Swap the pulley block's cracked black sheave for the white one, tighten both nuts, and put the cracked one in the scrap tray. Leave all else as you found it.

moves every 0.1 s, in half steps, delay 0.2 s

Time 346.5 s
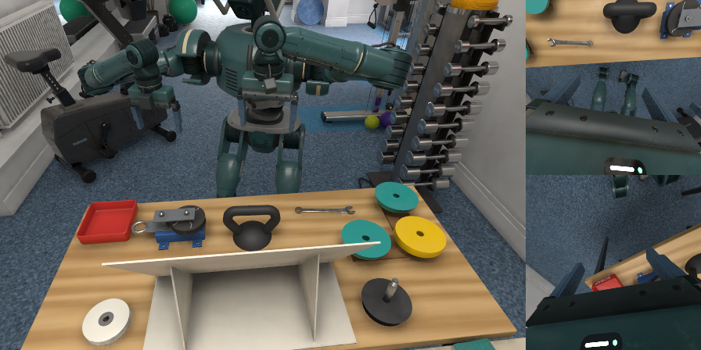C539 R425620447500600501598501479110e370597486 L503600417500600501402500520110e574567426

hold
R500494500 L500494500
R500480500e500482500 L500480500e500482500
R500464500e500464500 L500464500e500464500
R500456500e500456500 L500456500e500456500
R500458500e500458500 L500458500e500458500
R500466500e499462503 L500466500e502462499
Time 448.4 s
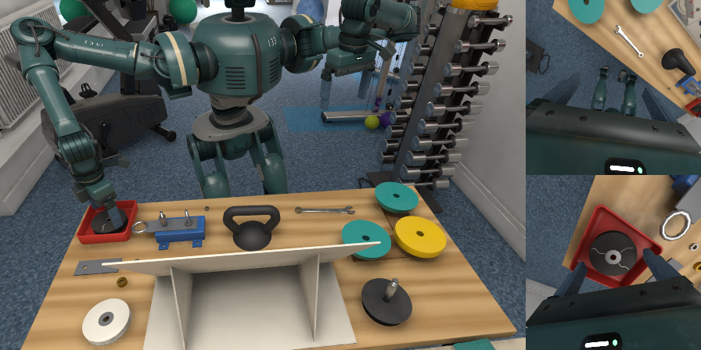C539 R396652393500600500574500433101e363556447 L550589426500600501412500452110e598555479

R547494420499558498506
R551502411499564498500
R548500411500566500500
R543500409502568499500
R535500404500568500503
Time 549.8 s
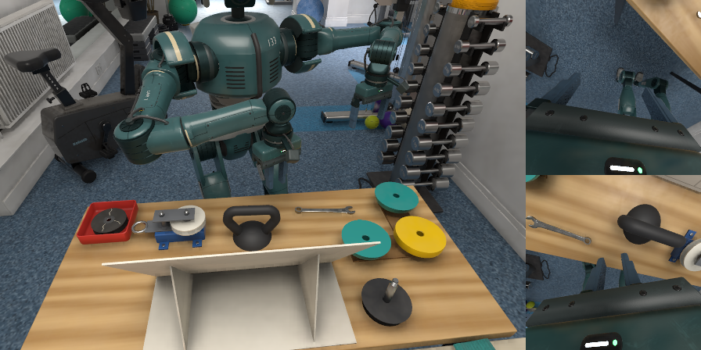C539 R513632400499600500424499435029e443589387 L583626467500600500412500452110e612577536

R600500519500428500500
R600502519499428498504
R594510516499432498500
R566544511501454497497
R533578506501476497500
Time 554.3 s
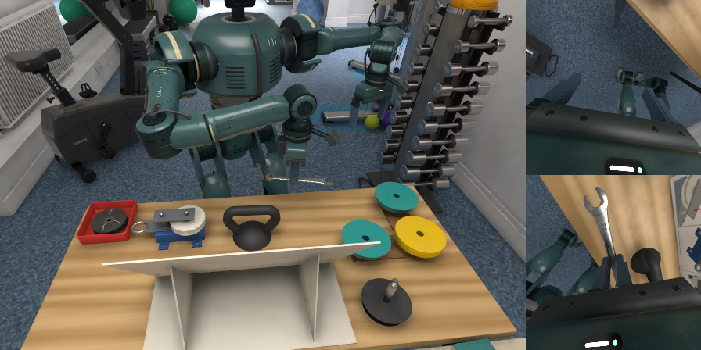C539 R514631402501600500485500401012e438587387 L583626467500600500412500452110e612577536

R394502487500514500500
R393502485500514500500
R394502484501512502500
R395502486501512502500
R395502486500514500500
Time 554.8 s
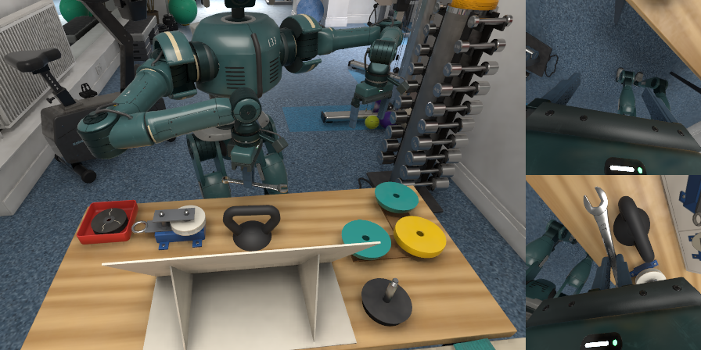C539 R485631398501600500473500404012e408587392 L583626467500600500412500452110e612577536

R396500483500514500500
R394500484501512502500
R395500486501512502500
R395500486500512500500
R394500484500512500500
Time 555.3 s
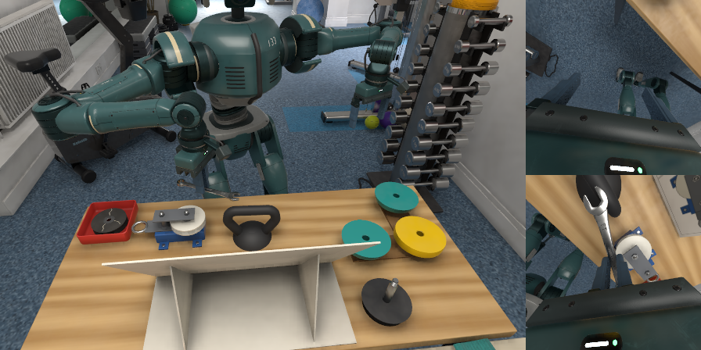C539 R456632394500600500461500408012e380583410 L583626467500600500412500452110e612577536

R394500484500514500500
R396500483500514500500
R394500484500512500500
R398502487499512503500e467484576
R410514487499512503500
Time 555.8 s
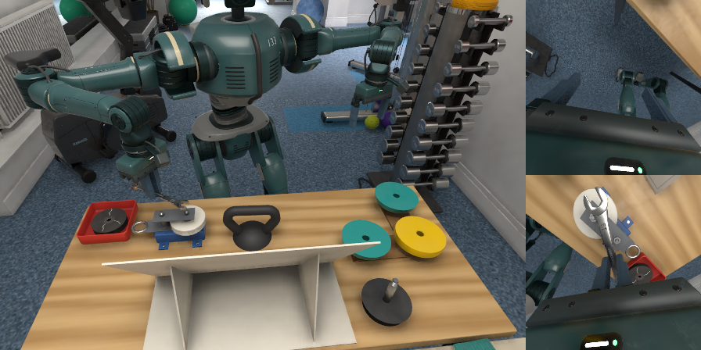C539 R427632389501600500450501413012e364576434 L583626467500600500412500452110e612577536

R430528489500510500500
R459534493
R486528496
R499516498
hold
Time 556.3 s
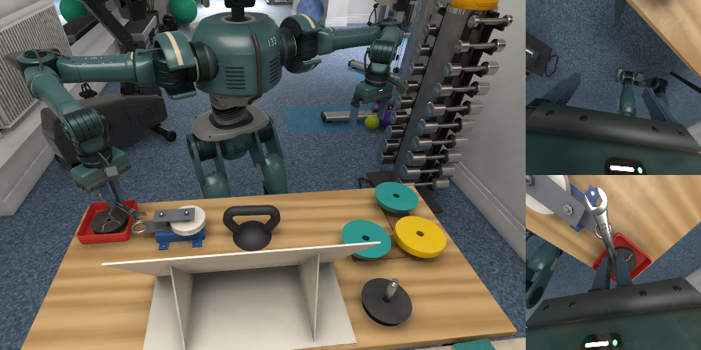C539 R408637387501600500444501417012e360574444 L583626467500600500412500452110e612577536

hold
hold
R500500500
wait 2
R500502500500478500500
R500506500498454501500
R502514499498440501500
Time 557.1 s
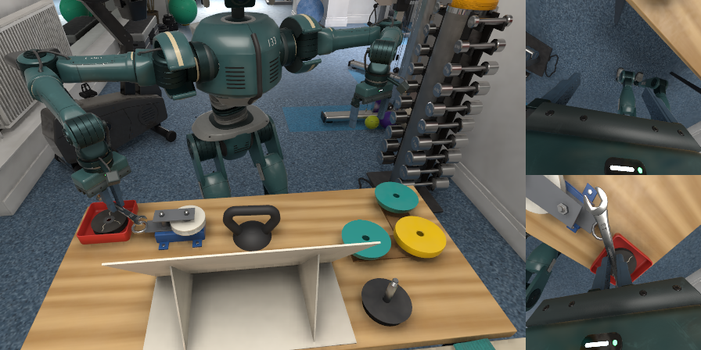C539 R408639387500600500449500414012e361574444 L583626467500600500412500452110e612577536

R501520502500438500500
R501522502500460500500
R502520499500486500500
R505512502
R510506501
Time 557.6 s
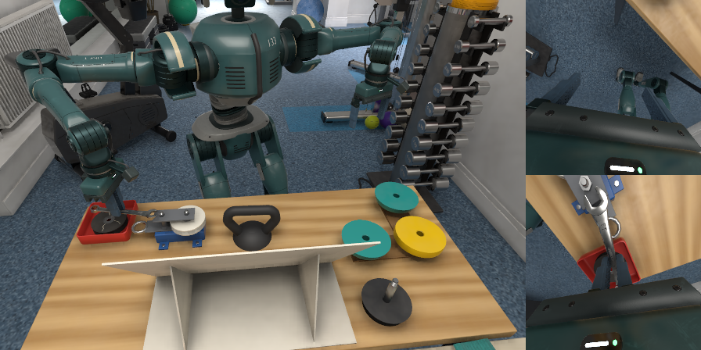C539 R409644387500600500488500401012e361573443 L583626467500600500412500452110e612577536

R514502501
R517500502
R523500503
R527500503
R514500501
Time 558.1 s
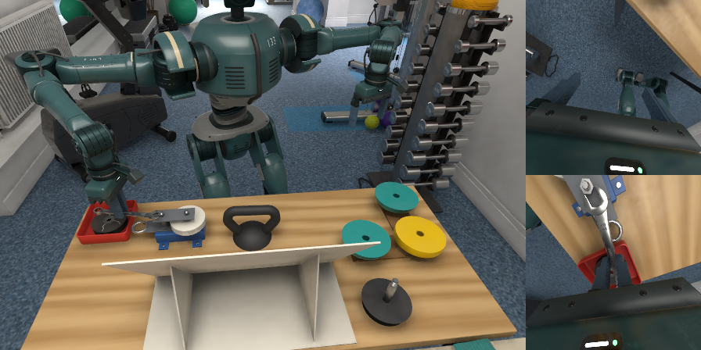C539 R412645387500600500488500401013e361574440 L583625467501600500412500452110e612577536

hold
hold
hold
R502500508500508500500
R503500514500518500500
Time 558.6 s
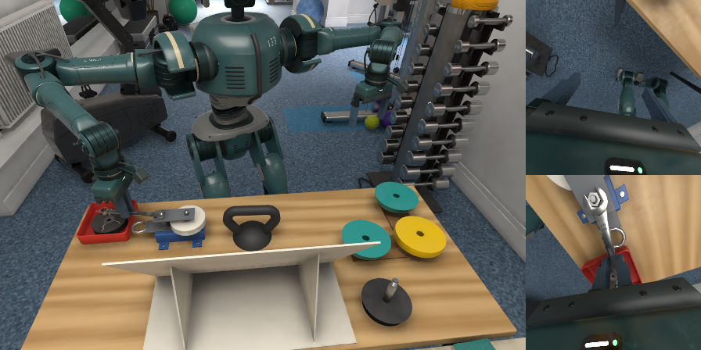C539 R413645388500600500488500401012e362574440 L583626467500600500412500452110e612577536

R506498522500526500500
R507498528502532499500e494502517
R511500531501536497500
R512500530501536497500
R515500531502536499500
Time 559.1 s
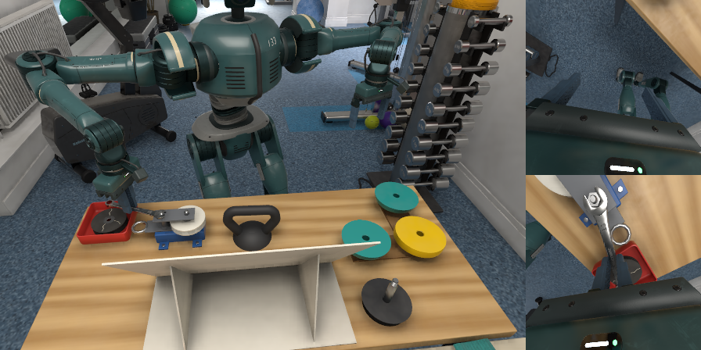C539 R415645393500600499463499407013e361574443 L583626467500600500412500452110e612577536

R517500530503536498500
R519500529503534498500
R520500528503534498500
R522500527502534496500
R525500525502534496500
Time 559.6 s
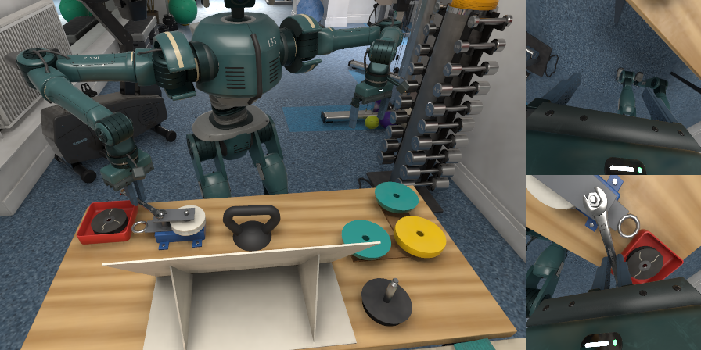C539 R418645399499600499435499424013e360573444 L583626467500600500412500452110e612577536

R527500524503532498500
R529500523503532498500
R530500520502532496500
R531500519502530496500
R532498516502530496500
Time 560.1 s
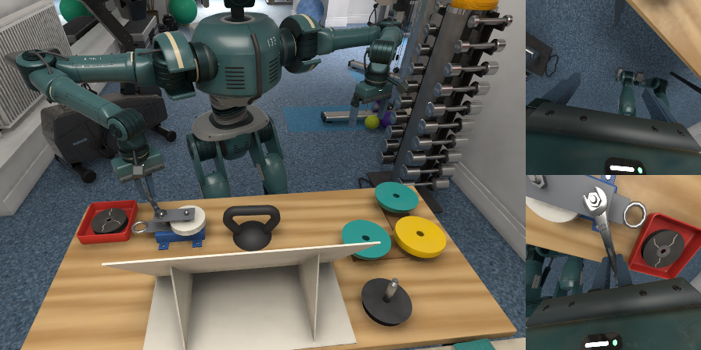C539 R423645404499600499415498448013e361574442 L583626467500600500412500452110e612577536

R534498515502530496500
R535498512502530496500
R536498511502530495500
R537498509502528495500
R536498507502528495500
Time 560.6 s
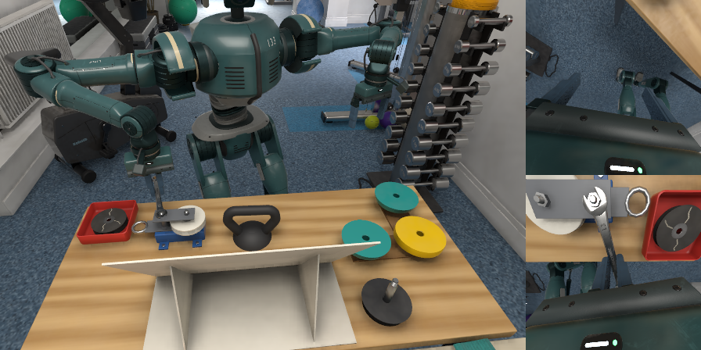C539 R429645407498600499403498475013e363575437 L583625467501600500412500452110e612577536

R537498504502526495500
R539498503502526495500
R539498501502528495500
R538498499501526493500
R537498497499524494500
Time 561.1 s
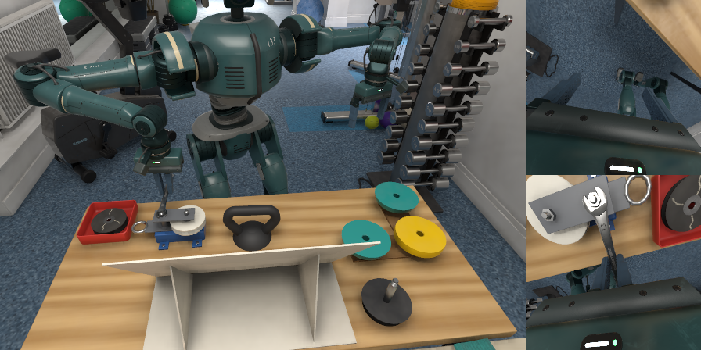C539 R435645408497600500400497501013e366578429 L583625467501600500412500452110e612577536

R538498494499526494500
R540498493499526494500
R539498492498524492500
R538498490498524492500
R539498487498524492500
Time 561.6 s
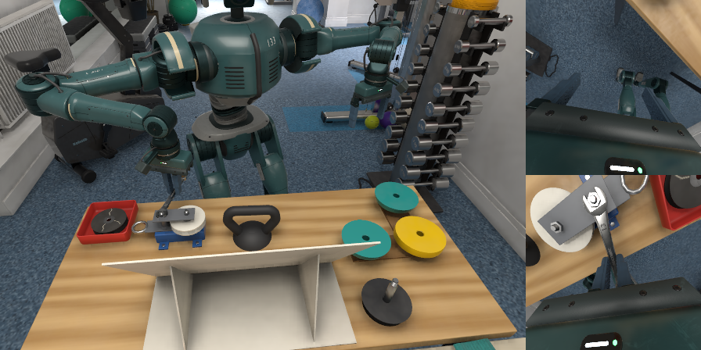C539 R440645407497600501403497525013e369581423 L583625467501600500412500452110e612577536

R538498485500524491500
R537498484498522492500
R536498482498522492500
R535496480498522492500
R537496479496522493500
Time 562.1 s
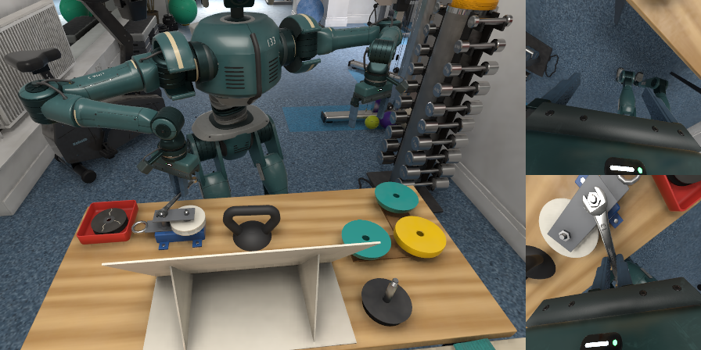C539 R445645406497600502411496545013e373583418 L583625467501600500412500452110e612577536

R536496478495522491500
R535496476495522491500e513498483
R532496475495520491500
R528496477493514492500
hold
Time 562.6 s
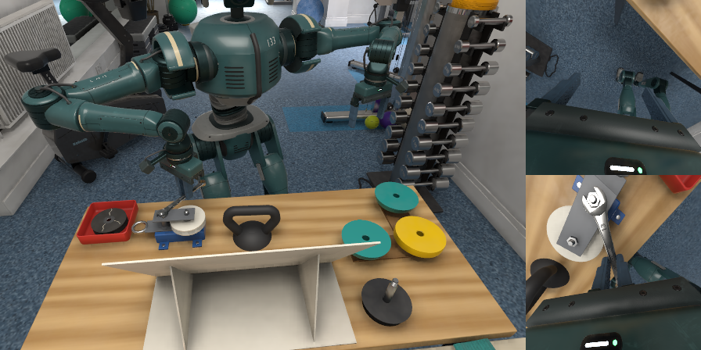C539 R448645403497600503421496562013e377584413 L583625467501600500412500452110e612577536

hold
hold
R514496488495498491500
R508496493495496491500
R502496499494496494500
R498496504495494496500
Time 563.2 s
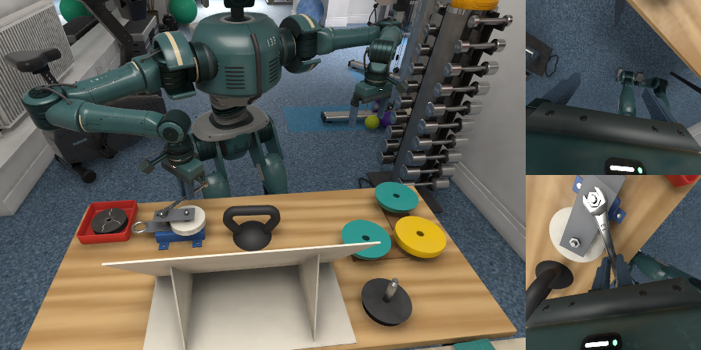C539 R449645403498600502422497563013e376584414 L583625467500600500412500452110e612577536

R498498504
R499498503
R501498506
R501498511
R503492514
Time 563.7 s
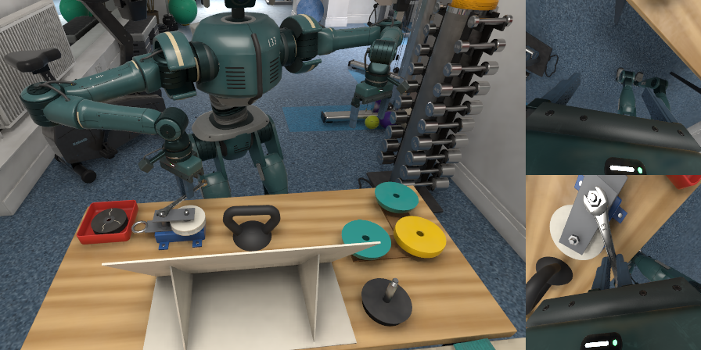C539 R448645404500600500420500560013e374583416 L583626467500600500412500452110e612577536

R505488513
R504486511
R502484508
R501478502
R496476498500492500500
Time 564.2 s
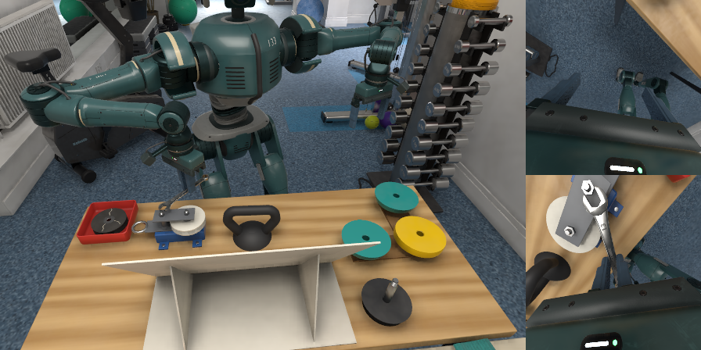C539 R449642407500600500420500561012e375583416 L583626467500600500412500452110e612577536

R472480488500458500500
R449488479500422500500
R439494473500406500500
R436498472498402501500
R436500472497400502500
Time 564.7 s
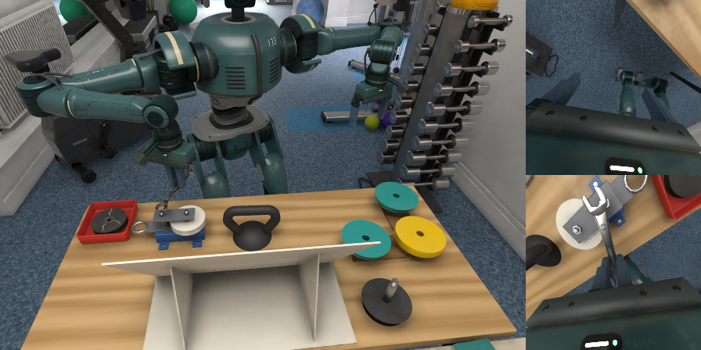C539 R440637403501600501401500516013e368580425 L583626467500600500412500452110e612577536

R439500473497402502500
R451504479498424501500
R472508488500456500500
R487506494500480500500
R496502498498492501500
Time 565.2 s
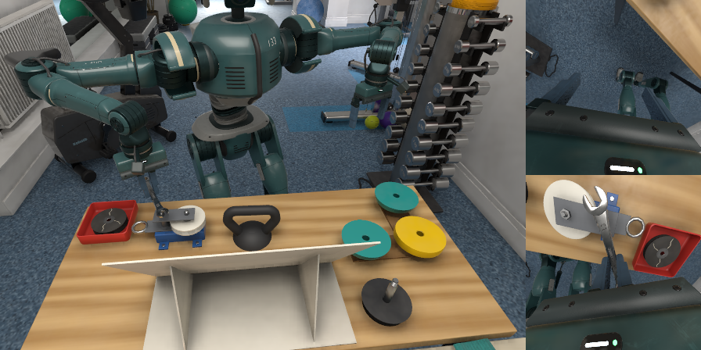C539 R426638398500600500417500445012e363576437 L583626467500600500412500452110e612577536

Re498506501
hold
hold
hold
R500504500500484500500
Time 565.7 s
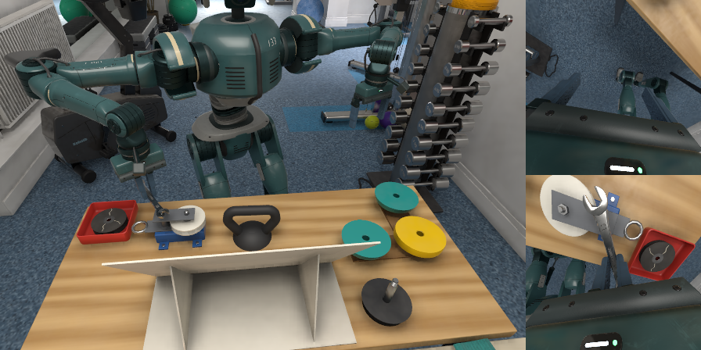C539 R426639397500600499419500442012e363576437 L583626467500600500412500452110e612577536

R499506498500462500500
R500510496501442502500
R499516494501430502500
R500520496500448500500
R499522498499474498500
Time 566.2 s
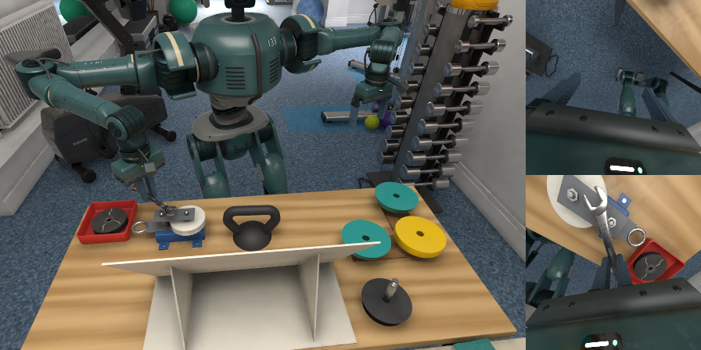C539 R426641396499600500448500414012e363576436 L583626467500600500412500452110e612577536

R502518499500490500500
R502512499
R508506498
R512500498
R515500498
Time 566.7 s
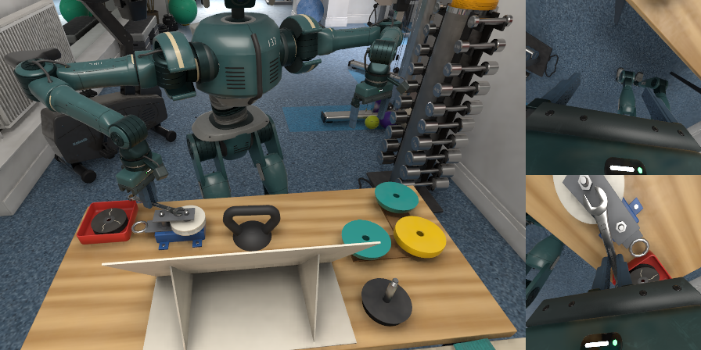C539 R426645396500600500459500409013e363577435 L583626467500600500412500452110e612577536

R515500498
R513500499
R512500498
R508500498
hold
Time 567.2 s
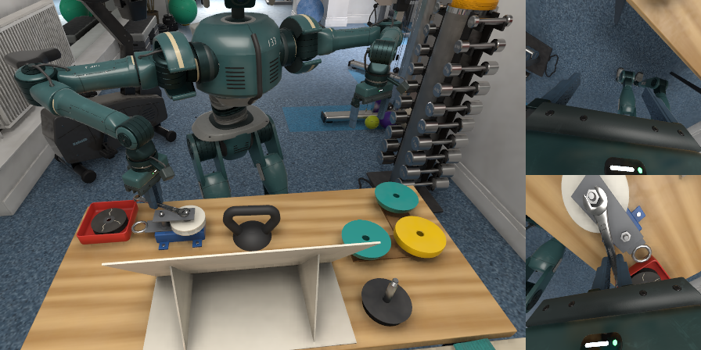C539 R430645395499600500459500409013e365578430 L583626467500600500412500452110e612577536

hold
R506500506499508498500
R507500512499518498500
R511500519499526498500
R516500523502532499500
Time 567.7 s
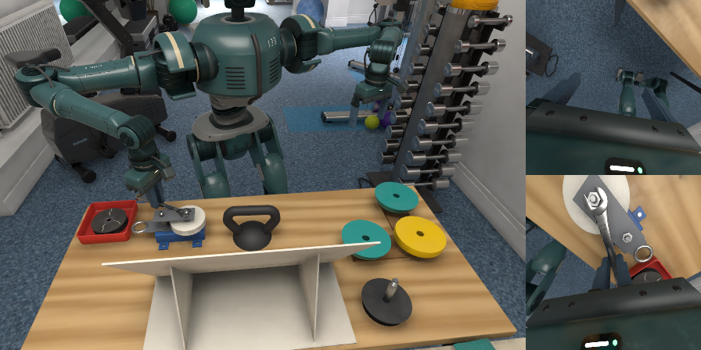C539 R431645397499600500453500412013e365578430 L583626467500600500412500452110e612577536

R519500526502536499500
R521500525502536499500
R523500524501534497500
R525500523501534497500
R525500520502534496500
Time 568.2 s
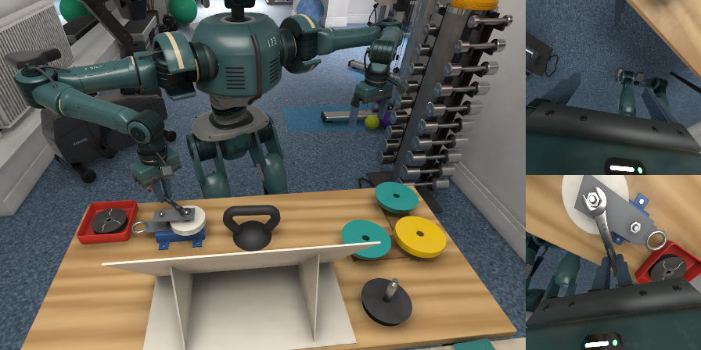C539 R435645402499600499428499430013e366579429 L583626467500600500412500452110e612577536

R527500519502534496500
R529500518501532497500
R529500515501532497500
R530500513502532496500
R532500512502530496500
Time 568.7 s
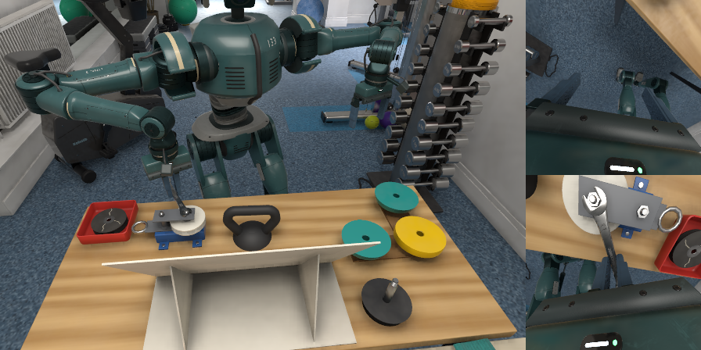C539 R440645406499600499410498456013e369581424 L583626467500600500412500452110e612577536

R531500510501530497500
R532500507501530497500
R532498505501530497500
R532498505500528496500e522506474
R533500502500528496500e520502475
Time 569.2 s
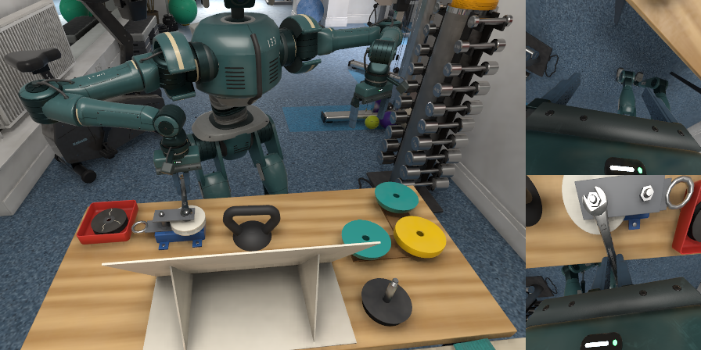C539 R446645409498600500401498484013e373584417 L583625467500600500412500452110e612577536

R532498500500528496500
R531498498500526496500
R533498497500526496500
R532498496500526496500
R533498493499526494500
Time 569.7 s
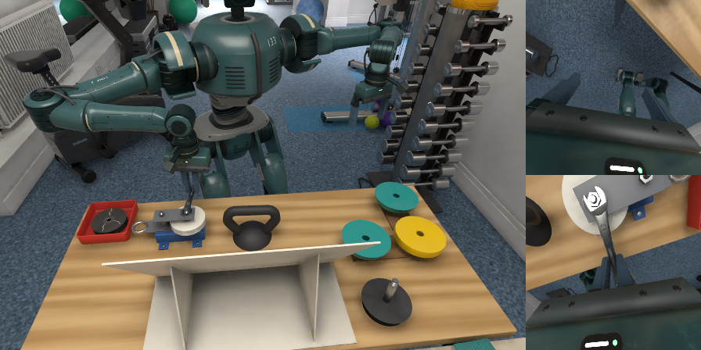C539 R452645409498600500401498510013e379585411 L583625467501600500412500452110e612577536

R532498491499526494500
R531498489499524494500
R531498489500524496500
R530498488500524496500
R529498486497524495500
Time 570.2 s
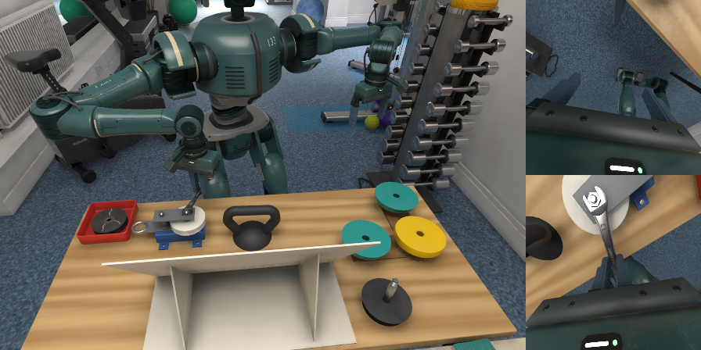C539 R457645408498600501406498534013e384587406 L583625467500600500412500452110e612577536

R528498484497524495500
R528498484497522495500
R527498482497522495500
R528498480497522495500
R525498479497522495500e515494489
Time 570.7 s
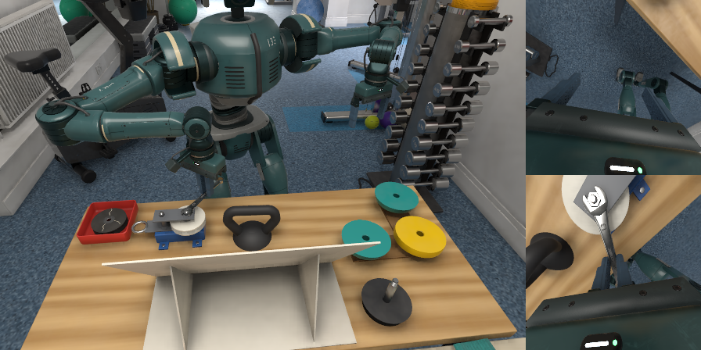C539 R462646406498600501416498554013e388589403 L583625467500600500412500452110e612577536

R525498479497520495500e513496490
R524498477497520495500
R523498475495520496500
R521498476494520494500
R519498480494512494500
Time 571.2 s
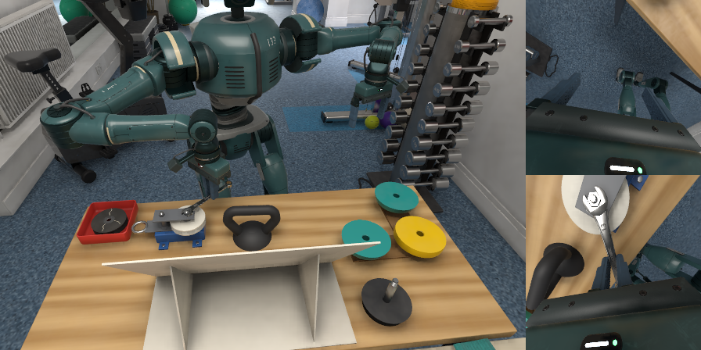C539 R465646403498600502428497569013e392589400 L583625467501600500412500452110e612577536

hold
hold
hold
R513496483495506496500
R516496479495510496500
R516496479495512496500
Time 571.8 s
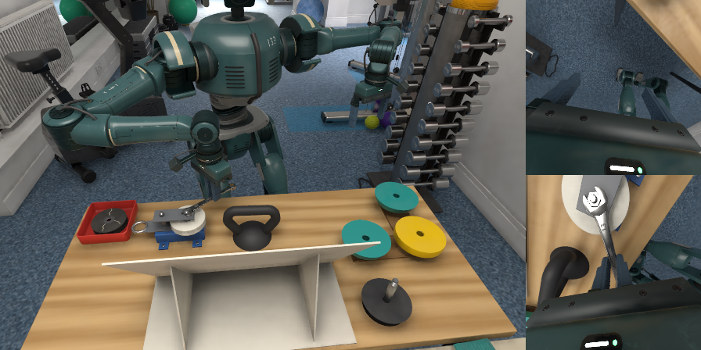C539 R466646402498600501432498573013e393590400 L583625467500600500412500452110e612577536

R516496479495510496500
hold
hold
hold
R512496481495506496500
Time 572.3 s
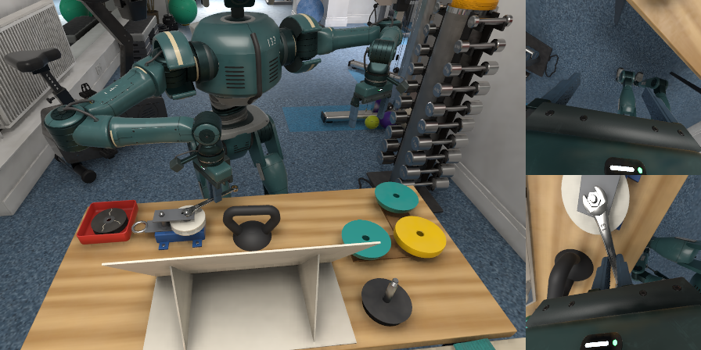C539 R467646401498600502438497578013e394590399 L583625467500600500412500452110e612577536

R515496478495510496500
R515498478495510496500
R513498479494510494500
R511496480
hold
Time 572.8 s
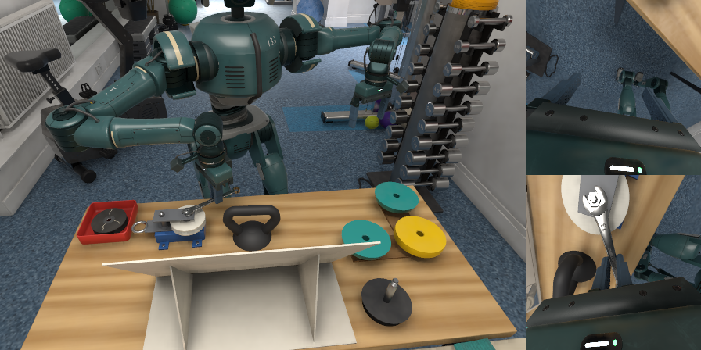C539 R468646400498600502443497582013e394590399 L583625467500600500412500452110e612577536

hold
R511498480494504497500
R512498477494508497500
R512498477494508497500
R512496477494508497500
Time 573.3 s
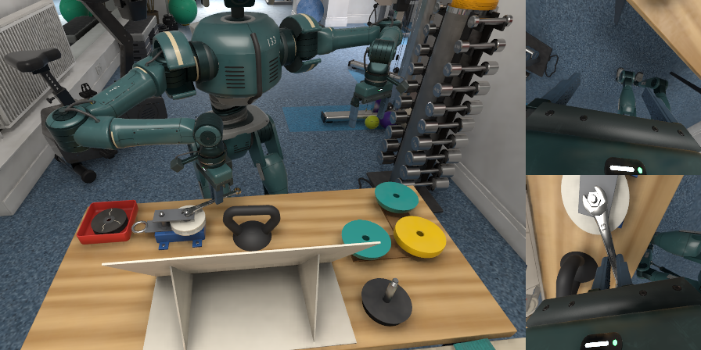C539 R469646399499600502446497584013e395590399 L583625467500600500412500452110e612577536

hold
hold
hold
R510496478494504497500
R511496475494508497500
R511496475494510497500
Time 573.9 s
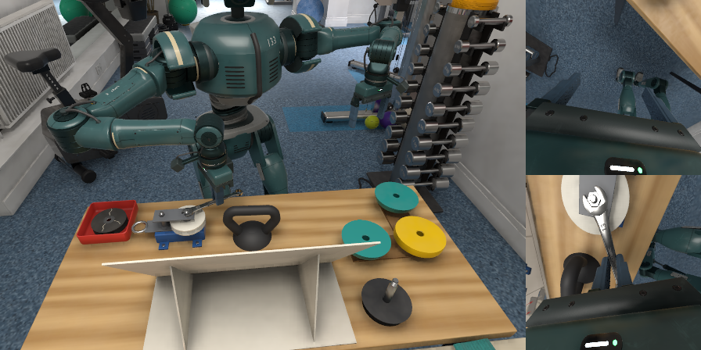C539 R469646399499600502449497586013e395590398 L583625467500600500412500452110e612577536

R511496475494508497500
hold
hold
hold
R504496486493498495500
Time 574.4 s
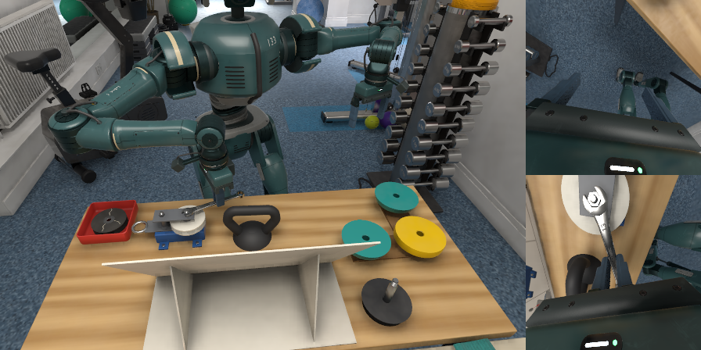C539 R470646397498600503454497589013e396591398 L583625467500600500412500452110e612577536

R501496493493496495500
R499498498494494497500
R496498505497492499500
hold
hold
R502498503
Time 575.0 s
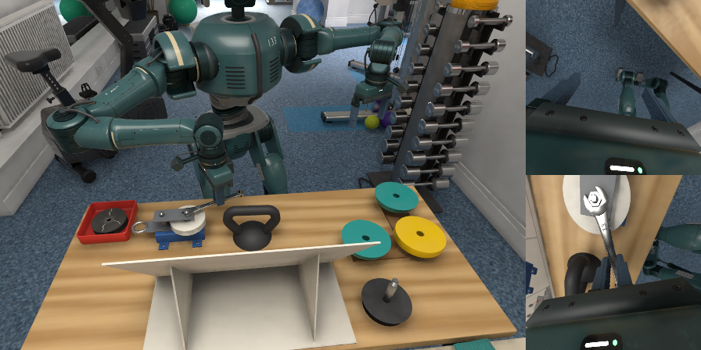C539 R470645398500600500451500587013e395590399 L583626467500600500412500452110e612577536

R507496508
R511492512
R511488512
R508486509
R506484506
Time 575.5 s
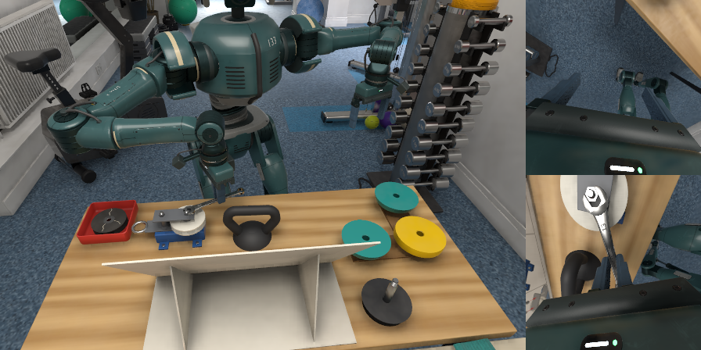C539 R471644400500600500450500587013e396590398 L583626467500600500412500452110e612577536

R504478502
R498470501500496500500
R483456498500482500500
R464448497500464500500
R437464494500436500500
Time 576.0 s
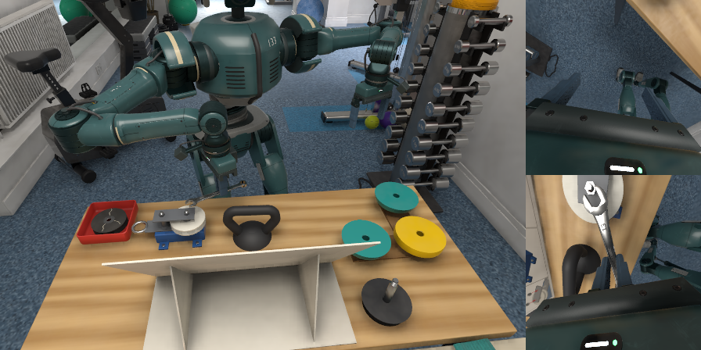C539 R472638401500600500448500585012e396588398 L583626467500600500412500452110e612577536

R415488493500414500500
R406498493498404501500
R406500493498402501500
R408500492499404503500
R408500492499404503500
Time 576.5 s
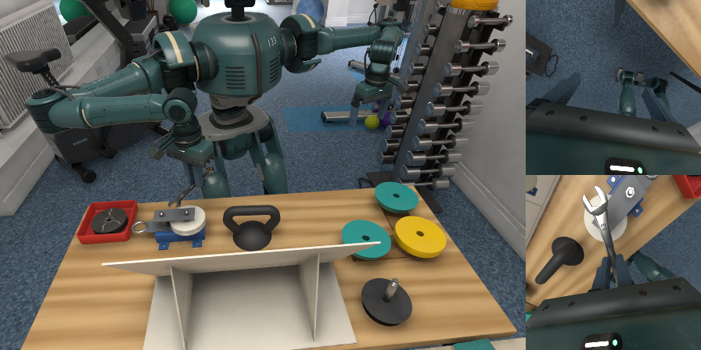C539 R451632399501600500405501530012e375582415 L583626467500600500412500452110e612577536

R414506494498408501500
R423520493498418501500e460484576
R439530493500436500500e474492559
R469532494500466500500
R490526499
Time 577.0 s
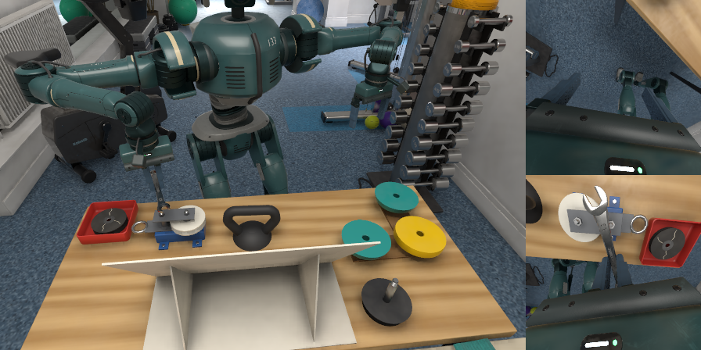C539 R428635398500600500413500450012e363577436 L583626467500600500412500452110e612577536

R500512500
hold
hold
hold
hold
R502500503500502500500
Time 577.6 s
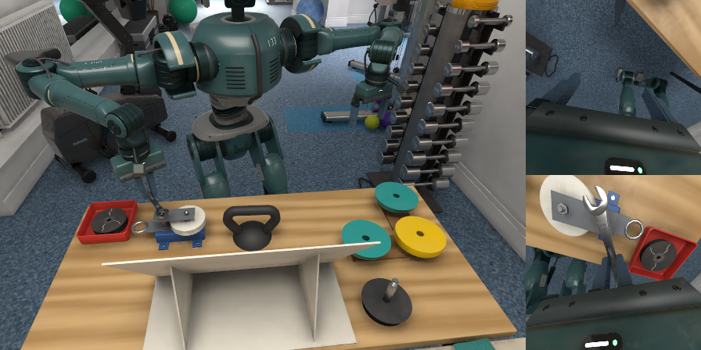C539 R426639397500600500418500442012e363576437 L583626467500600500412500452110e612577536

R503500505500504500500
hold
hold
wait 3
R500502500500478500500
R500506500500454500500
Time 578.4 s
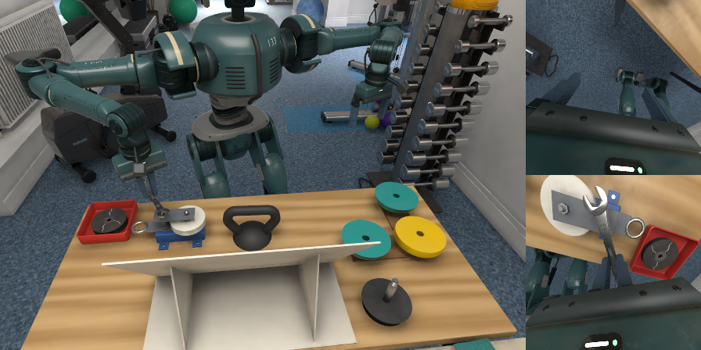C539 R426639398500600501417500444012e363576437 L583626467500600500412500452110e612577536

R500514500498440501500
R500520500498438501500
R501522502500460500500
R500520500
R504512500
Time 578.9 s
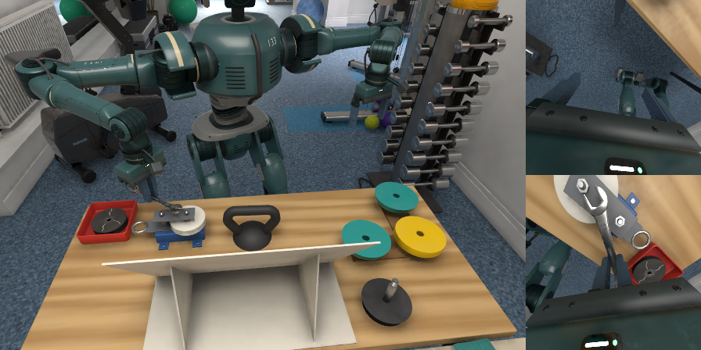C539 R426643398500600500451500413012e363576436 L583626467500600500412500452110e612577536

R510506497
R516502496
R516500496
R516498496
R514498497
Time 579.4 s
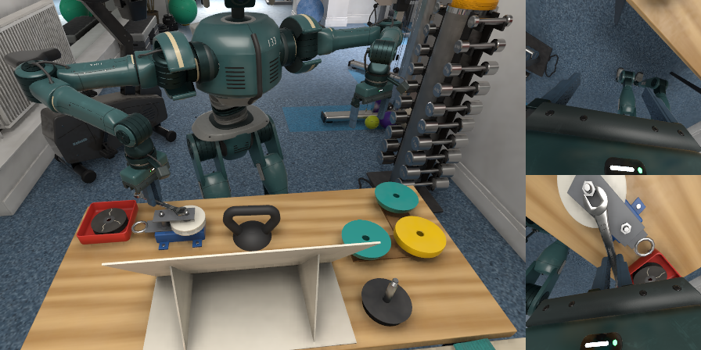C539 R429645397500600500452500413012e364577432 L583626467500600500412500452110e612577536

R508500498
hold
R502500499
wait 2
R503500501499502498500
R503500505499506498500
